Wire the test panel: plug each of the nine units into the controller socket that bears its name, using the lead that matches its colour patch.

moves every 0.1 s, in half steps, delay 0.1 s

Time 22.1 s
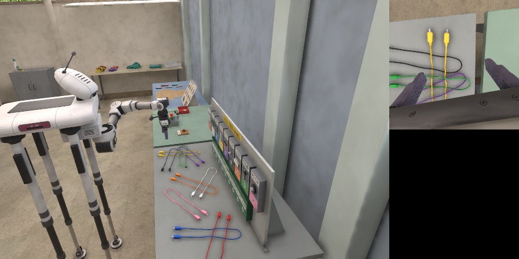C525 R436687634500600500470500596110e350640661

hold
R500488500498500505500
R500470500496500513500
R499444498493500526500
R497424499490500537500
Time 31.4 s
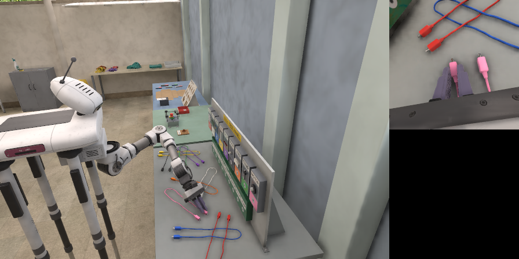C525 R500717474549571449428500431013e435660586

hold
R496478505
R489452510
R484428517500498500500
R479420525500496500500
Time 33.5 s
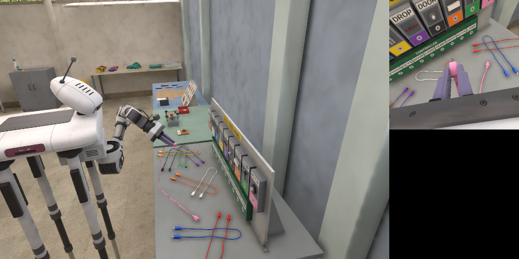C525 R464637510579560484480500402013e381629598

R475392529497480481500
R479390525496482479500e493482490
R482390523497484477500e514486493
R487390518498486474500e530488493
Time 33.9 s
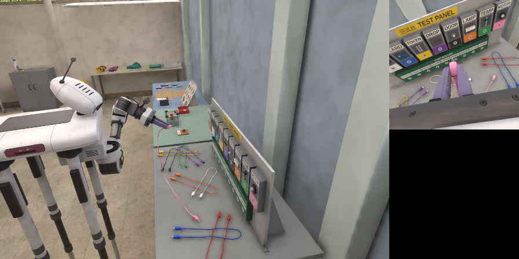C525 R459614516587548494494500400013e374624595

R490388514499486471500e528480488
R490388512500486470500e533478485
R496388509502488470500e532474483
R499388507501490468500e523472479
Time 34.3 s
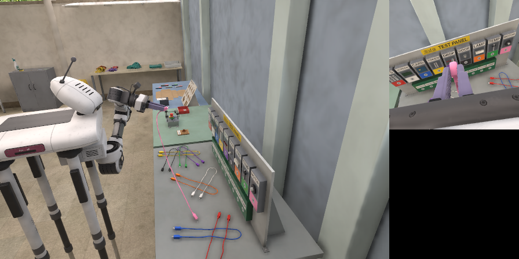C525 R457592519595530503503500400013e381621593

R501386506501490468500e532474479
R498386505503490467500e525472478
R500388504503490467500e524472476
R499388503503490467500e517472476
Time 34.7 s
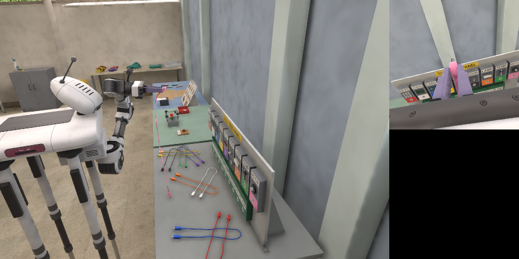C525 R457568520599509510510500400013e387615589

R499388503503490467500e558480472
R500392504505490466500e606492465
R504412503504492473500e616500462
R504438503503494480500e590502464
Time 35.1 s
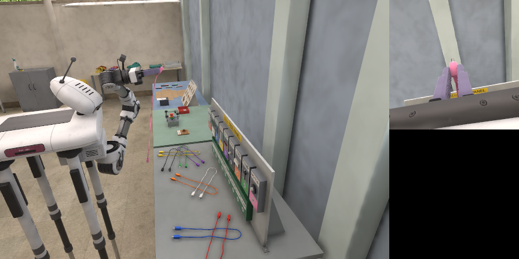C525 R456546521598486516516500401013e398611583

R501466502e550502479
R498488501
hold
R500500500
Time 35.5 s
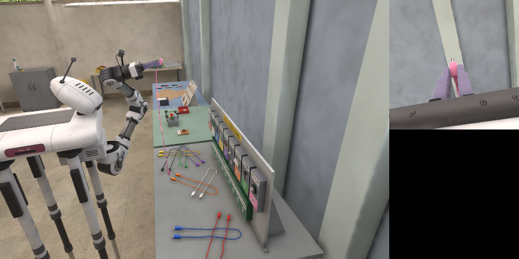C525 R456540521596480518518500402013e410611578

hold
hold
hold
hold
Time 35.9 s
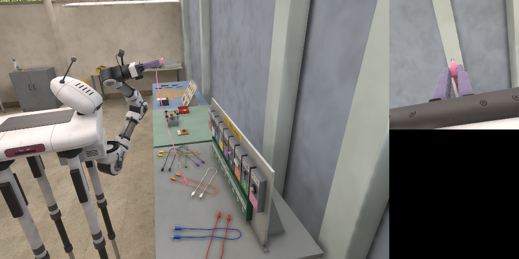C525 R456540521596480518518500402013e410611578

hold
hold
hold
hold
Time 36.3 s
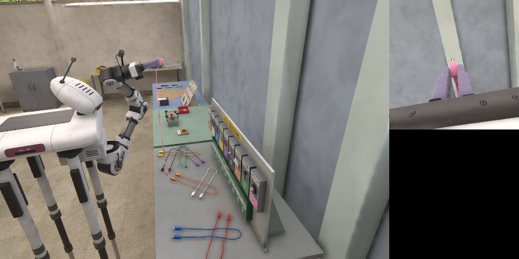C525 R456540521596480518518500402013e410611578

hold
hold
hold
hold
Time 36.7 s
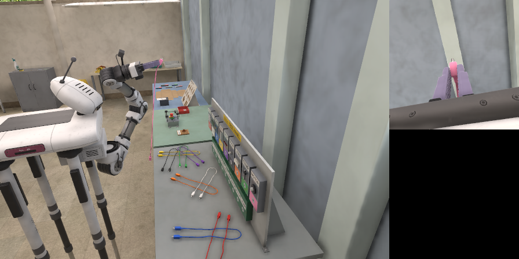C525 R456540521596480518518500402013e410611578

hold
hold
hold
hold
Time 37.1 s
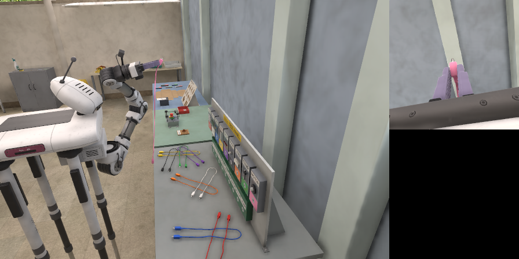C525 R456540521596480518518500402013e410611578

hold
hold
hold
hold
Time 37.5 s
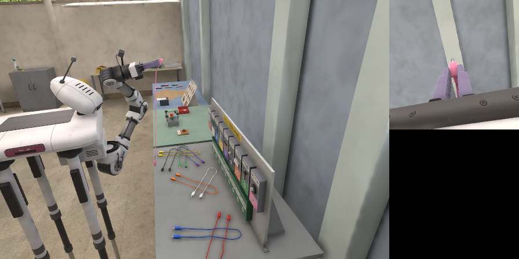C525 R456540521596480518518500402013e410611578

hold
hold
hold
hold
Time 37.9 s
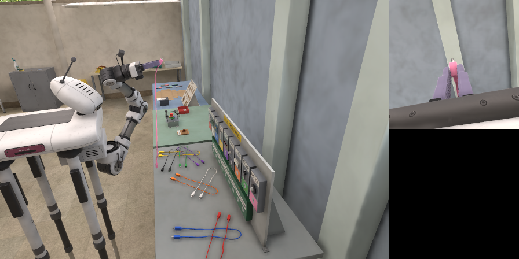C525 R456540521596480518518500402013e410611578

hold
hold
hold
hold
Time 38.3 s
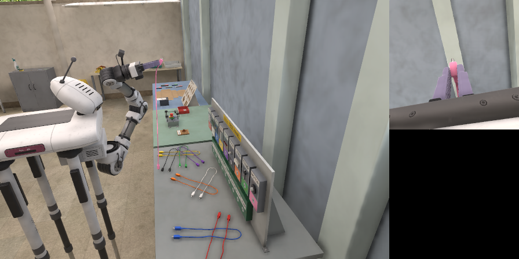C525 R456540521596480518518500402013e410611578

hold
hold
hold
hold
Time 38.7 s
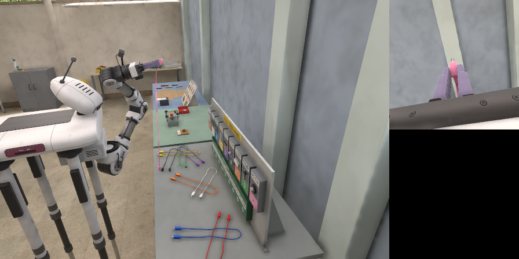C525 R456540521596480518518500402013e410611578

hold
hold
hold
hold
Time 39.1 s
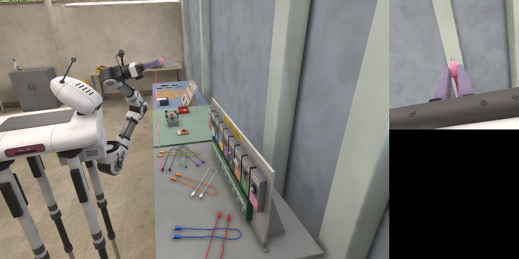C525 R456540521596480518518500402013e410611578

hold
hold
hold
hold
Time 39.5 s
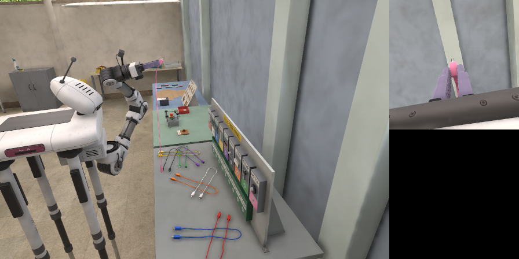C525 R456540521596480518518500402013e410611578

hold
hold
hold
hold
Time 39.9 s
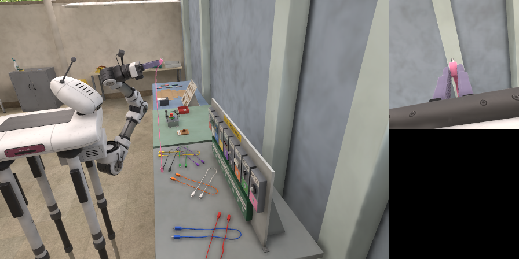C525 R456540521596480518518500402013e410611578

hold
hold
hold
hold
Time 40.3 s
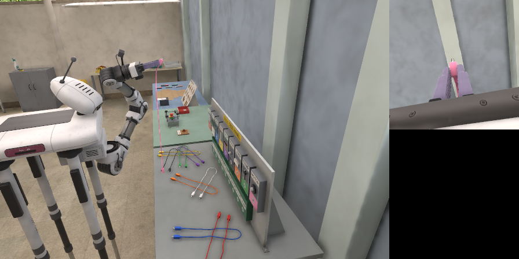C525 R456540521596480518518500402013e410611578

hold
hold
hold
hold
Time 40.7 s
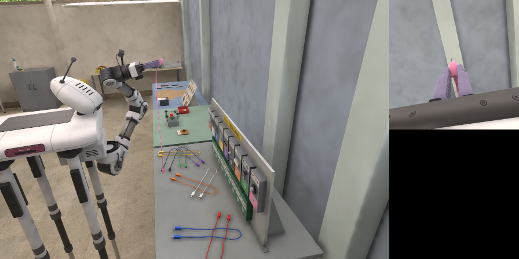C525 R456540521596480518518500402013e410611578

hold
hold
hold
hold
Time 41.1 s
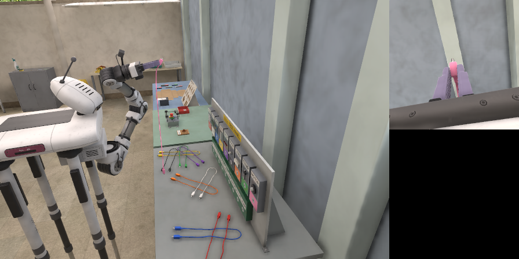C525 R456540521596480518518500402013e410611578

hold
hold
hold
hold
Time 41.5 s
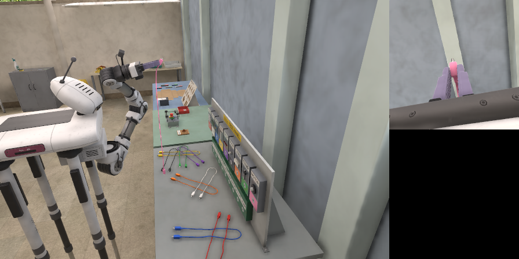C525 R456540521596480518518500402013e410611578

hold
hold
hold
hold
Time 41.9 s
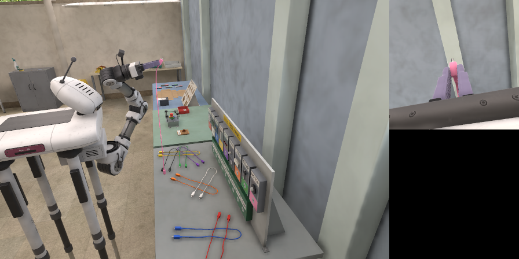C525 R456540521596480518518500402013e410611578

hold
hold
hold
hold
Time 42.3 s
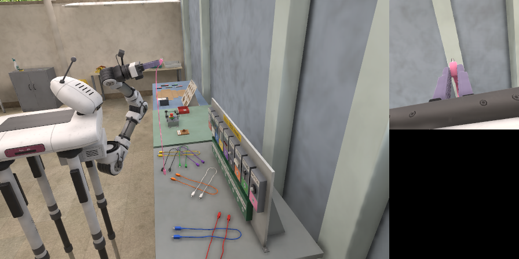C525 R456540521596480518518500402013e410611578

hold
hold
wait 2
R501504497
R503522492499504498500
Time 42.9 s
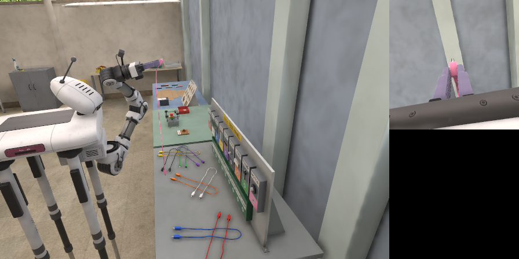C525 R456540521596480518518500402013e410611578

R502546483500510500500
R507572474500514500500
R507590467501518502500
R510598459501520506500e540552515
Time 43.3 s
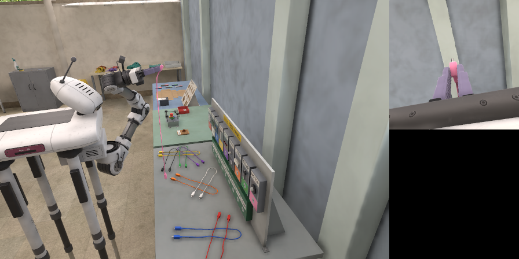C525 R457546519597479514514500401013e413616581

R510598454499520512500e541544506
R512596446500518518500e537528494
R515594442501516524500e534516487
R517592437502514530500e534502478
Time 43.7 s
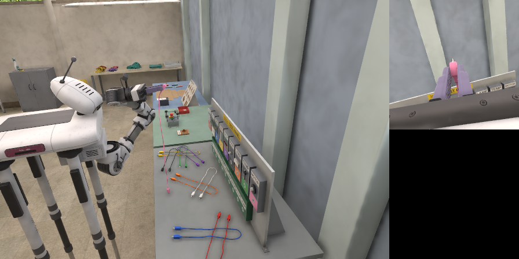C525 R459568509599486499499500400013e421625583

R519588432502514535500e528490472
R521584428504512538500e506472477
R526582428503510541500e503466471
R529582431506506542500
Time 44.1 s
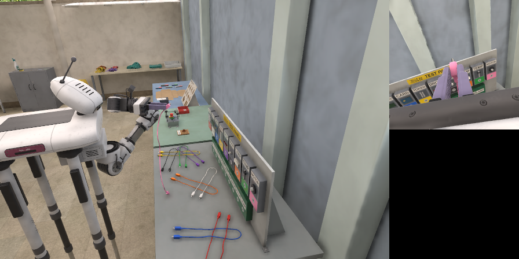C525 R463587495599509490490500401013e425623579

R533584433506504542500
R539582437505502540500
R542580442504500538500e549498447
R546580445505496536500e554504443
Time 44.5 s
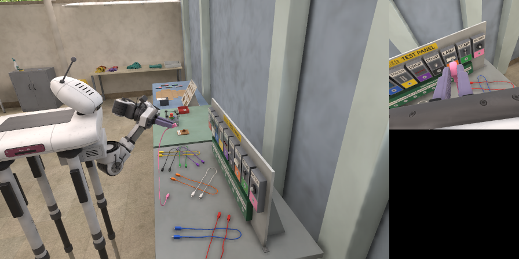C525 R470604482592538488487500401013e430618571

R548582450504494534500e546504446
R549584456504492529500e536504456
R549586465502492526500
R551592473502492521500
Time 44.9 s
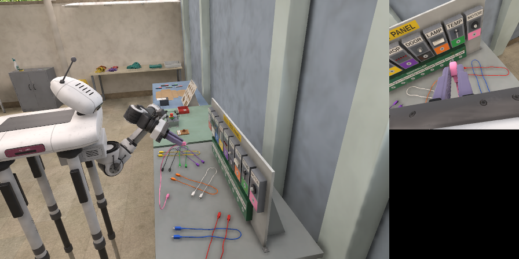C525 R480620472581559493491500400013e439618560

R552596482500490518500
R548598493500490513500
R547600500500490509500e529542499
R547602507500490504500
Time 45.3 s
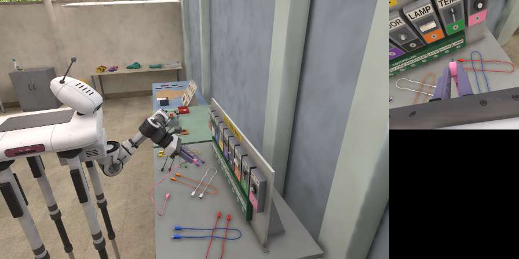C525 R490640468572569499498501400013e445623556

R545604513499490503500
R544602515500490500500
R544602515500490500500
R544602515500490500500
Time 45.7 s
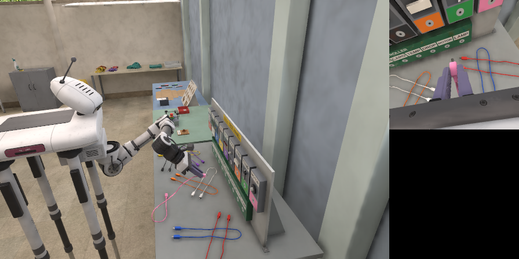C525 R500661470570571504505500400013e450632557

R545604517500490500500
R544602515500490500500
R547598516499490498500
R551588516499492498500
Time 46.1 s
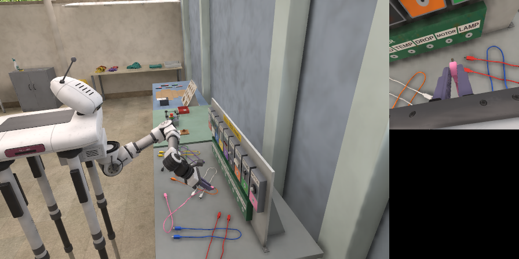C525 R509682473570571509513501401013e454641557

R556578516500494500500
R562562515500496500500
R566550513500496500500
R558536512
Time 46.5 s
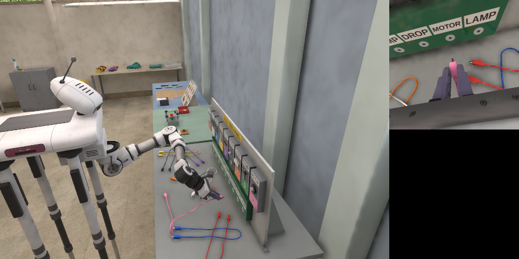C525 R520698477570571513518500402013e457649557

R547522507
R527510504
hold
R501500502
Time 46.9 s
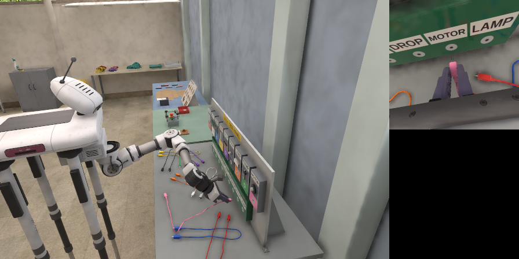C525 R530704478569571513519500402013e458653555

hold
hold
hold
hold
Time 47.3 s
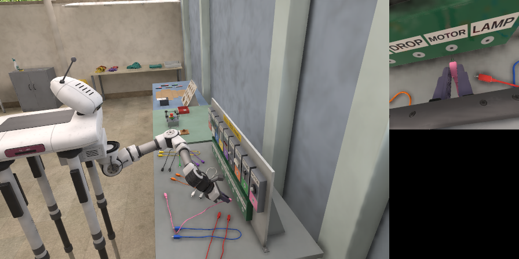C525 R530704479570571513518500402013e458653555

hold
hold
R513500502500502500500
R525502505
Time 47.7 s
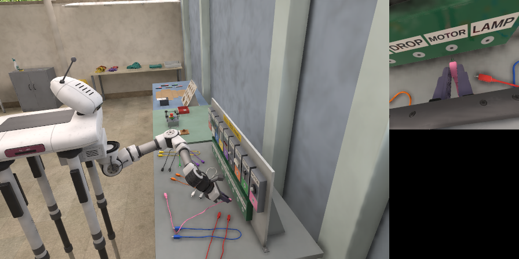C525 R530704479570571513519500402013e458653555

R529502508500502500500
R525500505
R523500506
R524500503
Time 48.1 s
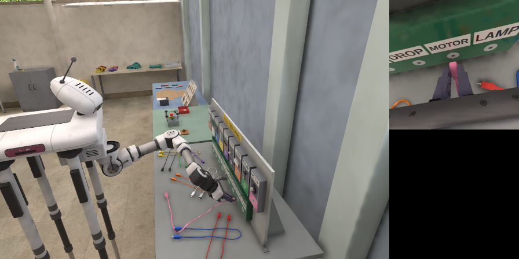C525 R535704480570571512517500402013e458654555

R531500507
R535504511
R527504508
hold
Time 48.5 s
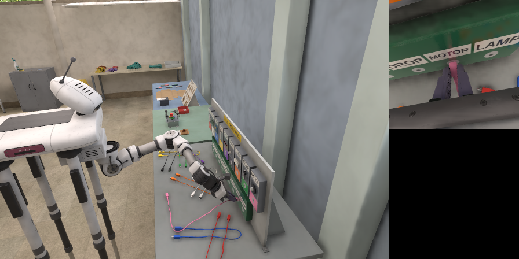C525 R538704480569572511516500401013e459655554

hold
R510502506
R499502503
R498502501
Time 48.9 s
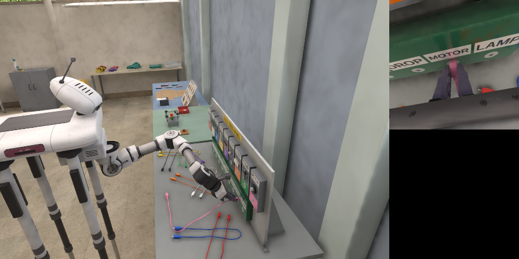C525 R538704480569571512516500401013e459655554

hold
hold
R499500503500498500517
hold
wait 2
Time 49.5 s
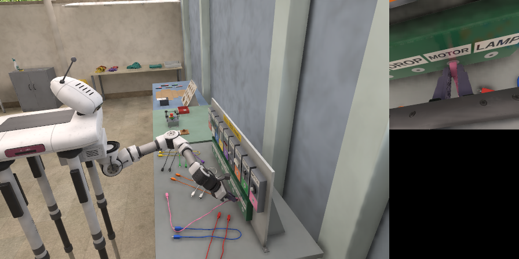C525 R538704480570571512517500401013e459655554

hold
hold
hold
hold
R490492498500502500500
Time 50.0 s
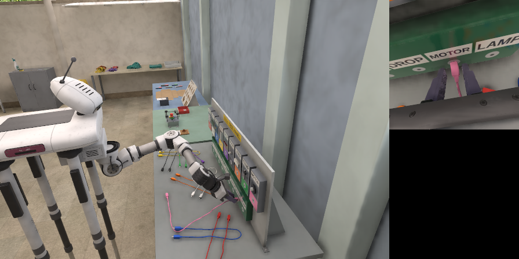C525 R538704480570571512517500402030e459655555

R473474496500504500500
R456460516500508500505
R444456549500512500500
R445468590500518500509
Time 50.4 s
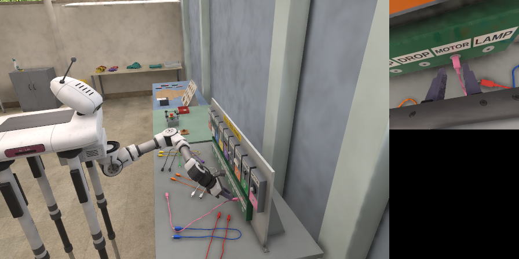C525 R532698482570571510513500401030e457652558

R454486614500524500500
R464498629500530500511
R467502632501536502500
R467502632501542502500e356516609
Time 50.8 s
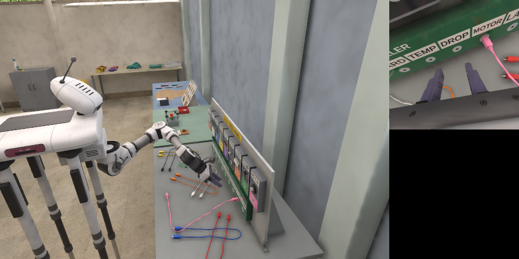C525 R522695505571570497495500400041e438651581

R467502632500544500500
R466502630500546500500
R467502628500546500500
R467502628500548500500e397556536
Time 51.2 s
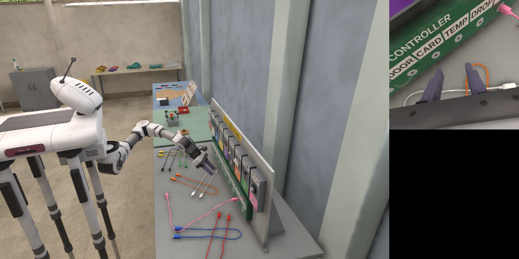C525 R515696531566571475465500406041e408655600

R467502628501548502500
R466504629501548502500
R464504629500548500500
R464504629500546500500
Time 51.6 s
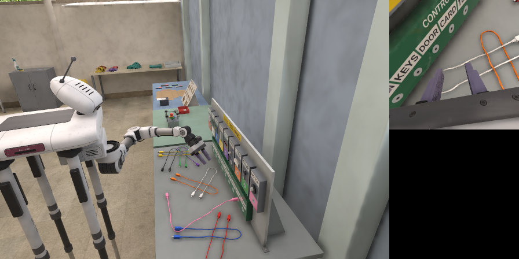C525 R508696557555571455437500422041e390668606

R465502631500542500500
R466506626503536501500
R469516618503528501500
R477528593503520501500
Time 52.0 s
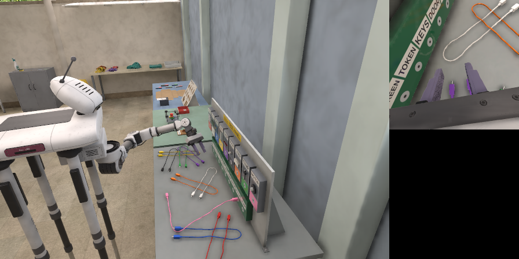C525 R501696584541570442418500442041e389676606

R488542554501514502500
R497540520
R501524502
hold
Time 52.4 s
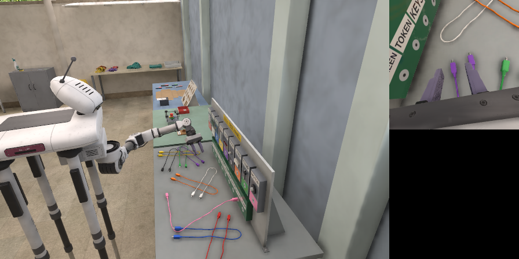C525 R498704594536570439414500449041e391678605

hold
hold
R511520494500500500484
R520542487
